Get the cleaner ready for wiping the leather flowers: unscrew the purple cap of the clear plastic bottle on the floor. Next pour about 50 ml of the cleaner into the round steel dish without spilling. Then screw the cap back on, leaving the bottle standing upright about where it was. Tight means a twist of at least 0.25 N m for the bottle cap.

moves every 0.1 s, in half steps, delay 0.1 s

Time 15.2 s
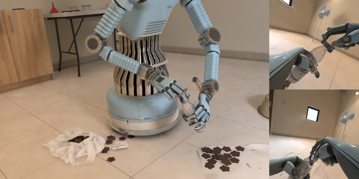C519 R550601502556583493530472409022t517571627i526609628m507610627r490564558l478563551e449538557 L555626504415552497495498600016t516435628i525397626m507407627r489388622l472374607e604547589

R497502498477456498500e474474391
R500502497468440497500
R501502496462426495500
R499500494455414495500
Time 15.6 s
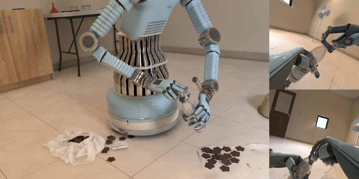C519 R550601501559581497558455432022t521571627i525610628m506608627r490564558l478563551e447531529 L555626504415552497495498600017t516436627i525398626m508407627r489389623l472374607e604547589

R499500494452404496500t495515495i499487496m500490497r500501499
R499500494451400497500
R499500492449402496500
R499498492450402494500
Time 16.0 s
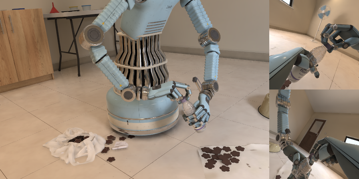C519 R549601501560580509580440504022t516571627i526609627m506609627r490564558l478563551e461524499 L555626504415552497495498600017t516435627i525398626m508407627r489389623l472374607e604547589

R501498491451402497500 Lm498510497r500503499
R503498492451404497500e605474430
R503496495451404497500e605472437
R505496496451402497500t502517495i498490499
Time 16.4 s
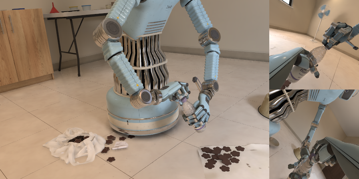C519 R549601500552583519548453575022t515570628i526608627m506608627r490564557l478563551e483518484 L555626504415553497495498600016t516435627i524398626m506408627r489391622l472374607e604547588

R507496497451402497500
R507494497450404494500
R506494499450404494500
R506494502451404497500
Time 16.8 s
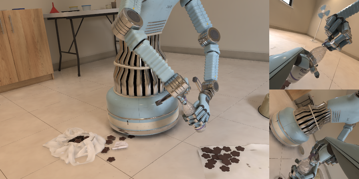C519 R550601500540589519480488597022t515570628i526608628m506608627r490564557l478563551e500509476 L555626504415552497495498600016t516435627i524398626m506408627r489391622l472374607e604547588

R506494502449404496500
R505494503449404496500
R504496505451404497500e575464494
R504496505451404497500
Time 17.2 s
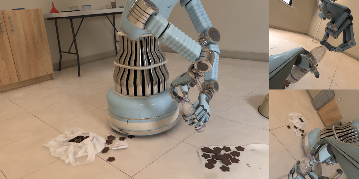C519 R550600500533594511426518565022t515570628i526609628m506608627r490564557l478563551e511502473 L555626504415552497495497600016t516435627i524398626m506408627r489391622l472374607e604547588

R504496505456414496500
R504496505466434496500
R502498504477456498500
R500498503486472500500
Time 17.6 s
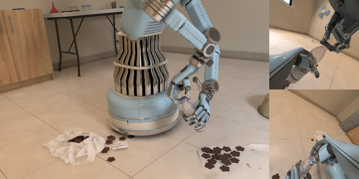C519 R551600500533594500406533497022t515570628i526609628m506609627r490564557l478563551e526499475 L555626504415552497495497600016t516435627i524398626m506408627r489391622l472374607e604547588

R500498503493484500500
R502498501497494500500
hold
hold
